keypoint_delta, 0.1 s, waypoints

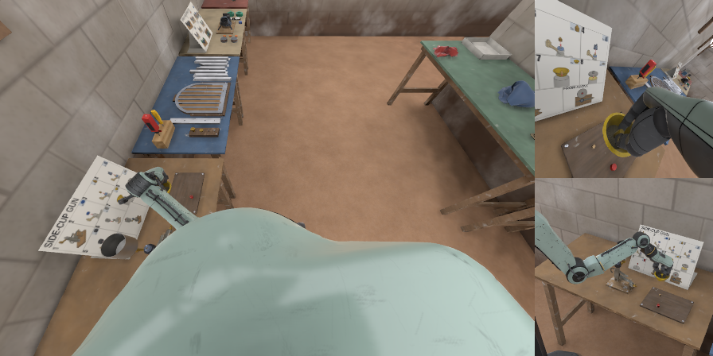R -501 763 380, -1 100 1, -47 -1 88, 0, tips 20 43 148, 22 69 150, 8 55 76, -14 52 67. Base. Camera 942, 0 87 49, 100 0 0

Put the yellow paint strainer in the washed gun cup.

R493465461504500494500500502t501512497i501489496m500499501r500500500 B500500500
